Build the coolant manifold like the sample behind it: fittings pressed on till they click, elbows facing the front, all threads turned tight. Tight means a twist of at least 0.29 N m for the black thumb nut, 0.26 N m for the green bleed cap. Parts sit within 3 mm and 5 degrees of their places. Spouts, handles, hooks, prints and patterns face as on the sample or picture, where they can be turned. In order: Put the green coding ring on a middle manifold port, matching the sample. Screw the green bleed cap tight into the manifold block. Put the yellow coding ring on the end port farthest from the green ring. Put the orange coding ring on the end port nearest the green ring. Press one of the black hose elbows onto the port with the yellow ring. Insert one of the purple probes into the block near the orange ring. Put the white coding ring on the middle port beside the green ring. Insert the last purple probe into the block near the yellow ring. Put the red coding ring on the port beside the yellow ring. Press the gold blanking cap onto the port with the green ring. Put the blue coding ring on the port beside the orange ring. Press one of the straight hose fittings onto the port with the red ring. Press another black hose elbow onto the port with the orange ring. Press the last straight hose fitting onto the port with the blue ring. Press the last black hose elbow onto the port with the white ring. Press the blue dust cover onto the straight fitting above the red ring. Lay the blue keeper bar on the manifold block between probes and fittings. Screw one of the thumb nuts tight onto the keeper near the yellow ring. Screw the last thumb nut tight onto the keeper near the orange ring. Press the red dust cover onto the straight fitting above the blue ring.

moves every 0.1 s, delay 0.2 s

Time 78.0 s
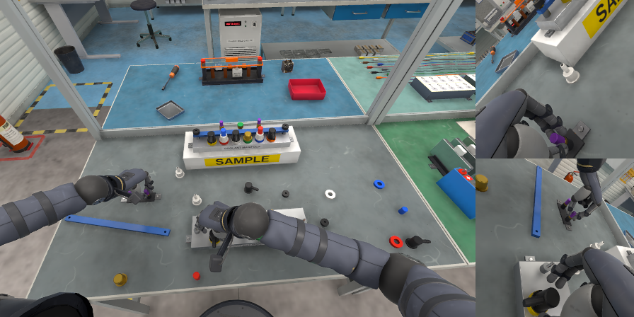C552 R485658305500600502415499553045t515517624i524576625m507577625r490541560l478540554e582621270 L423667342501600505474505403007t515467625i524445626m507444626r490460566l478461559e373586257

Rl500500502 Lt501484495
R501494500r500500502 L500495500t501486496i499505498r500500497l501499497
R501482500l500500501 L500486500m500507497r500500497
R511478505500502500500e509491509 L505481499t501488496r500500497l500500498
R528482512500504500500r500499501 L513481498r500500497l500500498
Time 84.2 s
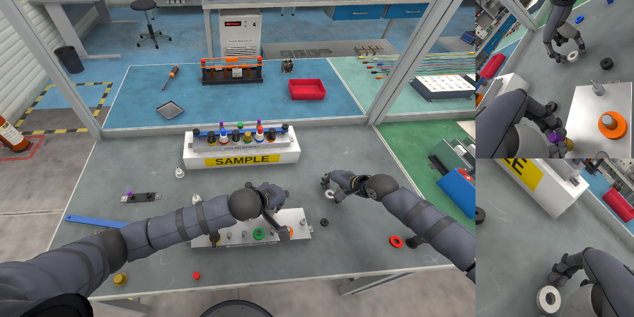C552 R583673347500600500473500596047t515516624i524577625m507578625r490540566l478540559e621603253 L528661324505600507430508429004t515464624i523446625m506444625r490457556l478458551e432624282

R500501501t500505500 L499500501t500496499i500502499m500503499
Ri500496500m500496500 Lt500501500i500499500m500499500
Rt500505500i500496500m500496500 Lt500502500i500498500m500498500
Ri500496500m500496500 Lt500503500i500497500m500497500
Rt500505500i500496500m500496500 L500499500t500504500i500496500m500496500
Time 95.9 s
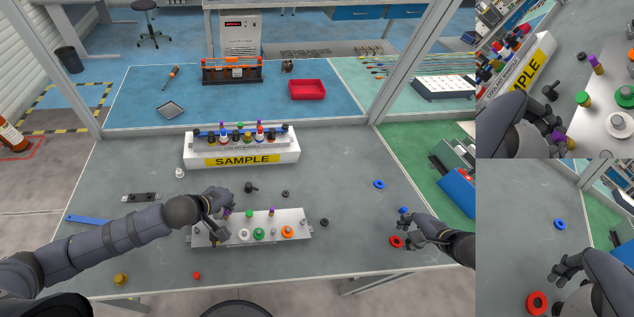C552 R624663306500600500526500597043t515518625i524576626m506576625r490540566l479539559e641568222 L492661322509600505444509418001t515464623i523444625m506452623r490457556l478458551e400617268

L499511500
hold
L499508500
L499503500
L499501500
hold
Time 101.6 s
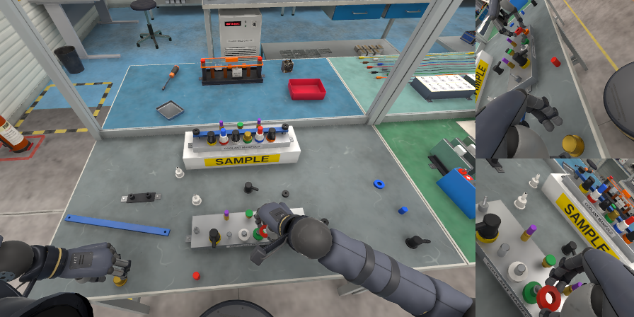C552 R516654306500600500453500588027t515525624i524567626m506567625r490543556l478542551e601620254 L420662277500600500404500474036t515478624i524428625m507428625r490460566l479461559e373538274

R461501500500492500500
R471506500500496501500
R481510500e485504505
R490508499
R497503500
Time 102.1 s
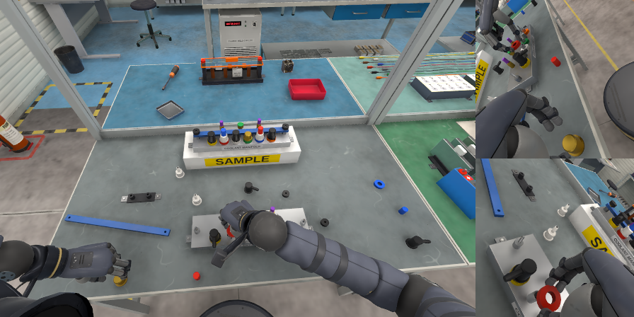C552 R497656306500600500442500582027t515525624i524567626m506567625r490543556l478542551e586625261 L420662277500600500404500473036t515478624i524428625m507428625r490460566l479461559e374538275

R500501500500500500500
hold
hold
R500503499
R501507499
R501511499
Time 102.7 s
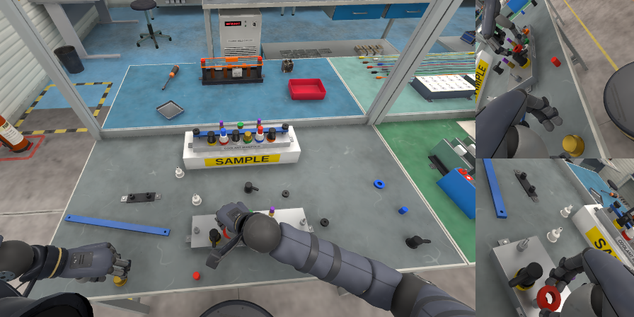C552 R496657306500600500442500582027t515525624i524567626m506567625r490543556l478542551e585625261 L420662277500600500404500473036t515478624i524428625m507428625r490460566l479461559e374538275

R501514500
R500515500
R500514499
R500509499
hold
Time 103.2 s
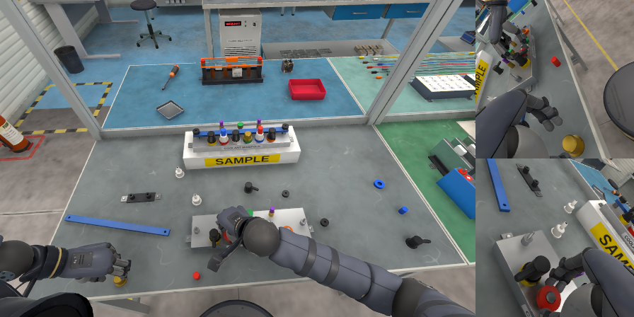C552 R496663306500600500442500582027t515525624i524567626m506567625r490543556l478542551e585626259 L420662277500600500404500473036t515478624i524428625m507428625r490460566l479461559e374538275

hold
L500507500
L501514501
L501515500e492517489
L500514500e492517487
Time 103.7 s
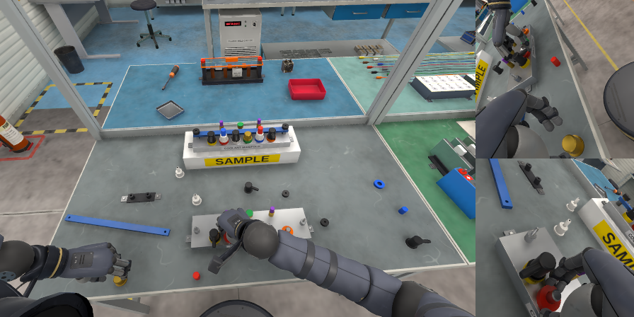C552 R496665306500600500442500582027t515525624i524567625m506567625r490543556l478542551e585626258 L420664277500600500404500473036t515479624i524428625m507428625r490460566l479461559e372542273

L500514500e493516488
L500512500e496514493
Le498508495
L500502501
hold
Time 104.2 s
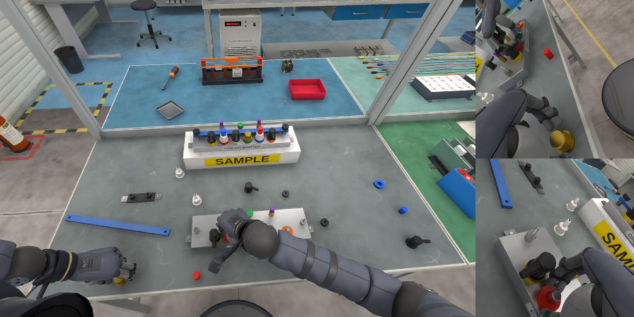C552 R496666306500600500442500582027t515525624i524567625m506567625r490543556l478542551e586626258 L420671277500600500404500474036t515478624i524428625m507428625r490460566l479461559e370549269

hold
Rt502514497i499492498m499494498 Lt500496500i500504500m500504500
Rt501505499i500497499m500498499 Lt500495500i500505500m500505500
Rt500499500i500501500m500501500 Lt500495500i500505500m500505500
Rt500498500i500502500m500502500 Lt500495500i500505500m500505500
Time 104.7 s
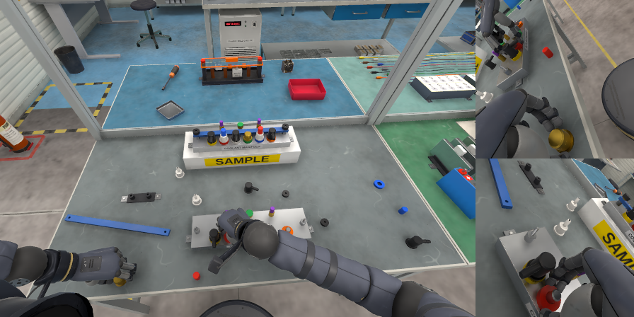C552 R496666306500600500442500582028t515524625i525567625m506567625r490543556l478542551e586626258 L420672277500600500404500473030t515476624i524431625m507431625r490460566l479461559e369550268

Rt500497500i500504500m500503500 Lt500496500i500505500m500505500
Rt500496500i500505500m500504500 Lt500495500i500505500m500505500
Rt500495500i499509500m500506500r500500503l500498504 Lt500501500i500505500m500505500
Ri499509500r500499504l500499503 Lt501494498i500503499m500503499
Rt500498500i499507500r500498507l501498506 Lt502480493i498508497m499508496r500500498l500500498
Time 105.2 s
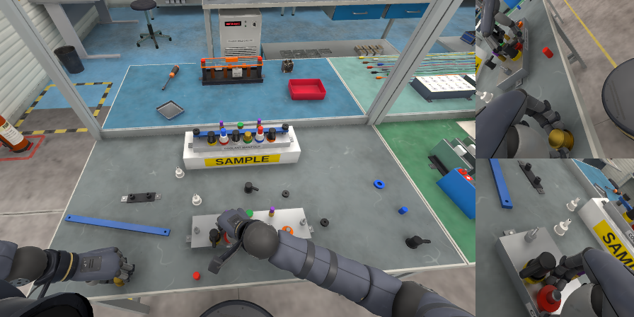C552 R496666306500600500442500582038t514519625i524572625m506572625r490542556l478541552e586626258 L420671277500600500404500473020t515472625i524437626m507437626r490460566l479461559e369549268

Ri499504500r500499504l501499504 Lt504467487i498513495m499513494r500500497
R500498500r500500504l500500503 L501498500t504465485i497516494m499515492l501500497
R501489500r500500502l500500502 L505491501i497517494r500500497
R502477501t501501500i500498500r500500502 L512484503t503468486i497518493m499516492r500500497l501499498
R511470504i501497500r500500502 L523482507500496500500l500500498
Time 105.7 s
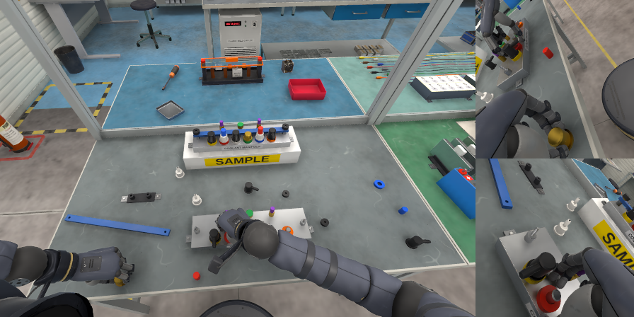C552 R496664306500600500442500582045t514517625i523579625m506575625r490541564l478540558e586626259 L421670278500600500404500474016t515468624i524437625m506438625r490460563l479461556e370548268

R519469507i501497500l501500501 L530484509500493501500r500500497l500500498
R519479507500501500500r500499501 L526489507500494500500
R514492504500503500500 L518494504500496499500r500499497l500499498
R510499504500503500500 L512496503500496500500
R510499505500503500500 L512496504500496500500
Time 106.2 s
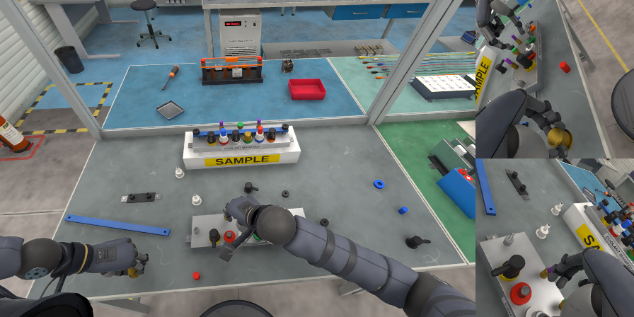C552 R503652309500600500444500583043t515518625i524576625m506575625r490540566l479539559e591622262 L433663281500600500406500465015t514468624i524438625m505438625r490460559l479460553e366551257

R511498504500504500500 L512496505500496500500t505468486r500499498l500499498
R511499503500504500500e508496500 L512497504500496500500
R511499503500503500500e508496500 L512497503501495500500
R515499505500504500500 L516495505501495500500r499498499
R529501511500508500500 L529491509500492500500
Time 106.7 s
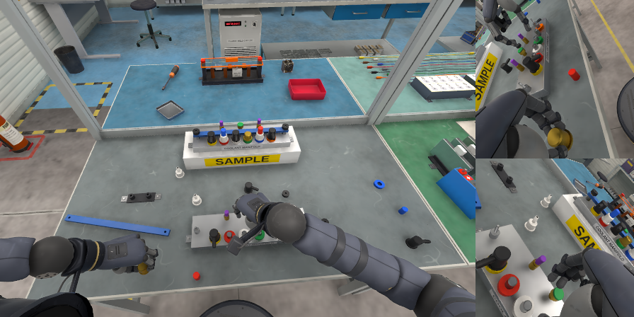C552 R509651311500600500450500586043t515518625i524576625m506575625r490540566l479539559e595621261 L440662283500600500409500458015t514468624i524438625m505438625r490458556l478458551e366557253

R543503517500511500500 L542488513500489500500e504536503
R550504518500511500500 L548487515500488500500e509547506
R551504519500511500500 L549487515500488500500e514554508
R551505519500511500500 L548487514500487500500e521559510
R550505518500511500500 L546487515501488500500
